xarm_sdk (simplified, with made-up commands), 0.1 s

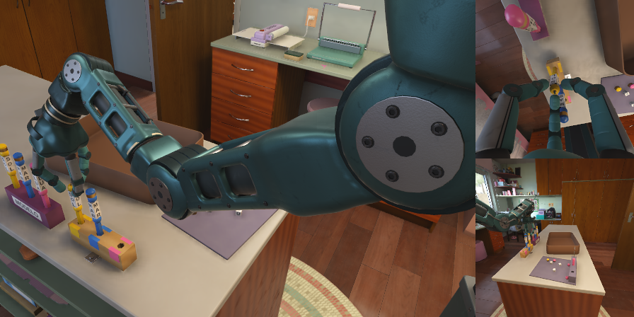R 608 -201 154, 0 0 -100, -88 -47 0, 24, tips 0 -20 153, 18 11 153, -18 10 153. Base. Camera 158 244 614, 20 -80 -56, -96 -28 6
arm.set_servo_cartesian([608.3, -201.2, 153.9, -179.8, 0.0, -62.0])
arm.set_gripper_position(140)
arm.move_thumb(0.0, -20.2, 152.9)
arm.move_index(18.2, 10.5, 153.0)
arm.move_middle(-17.6, 10.1, 152.7)
base.move(0.0, 0.0, 0.0)

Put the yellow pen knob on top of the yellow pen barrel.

arm.set_servo_cartesian([608.3, -201.2, 159.9, -179.8, 0.0, -62.0])
arm.set_gripper_position(141)
arm.move_index(18.5, 10.4, 153.0)
arm.move_middle(-17.8, 10.0, 152.6)
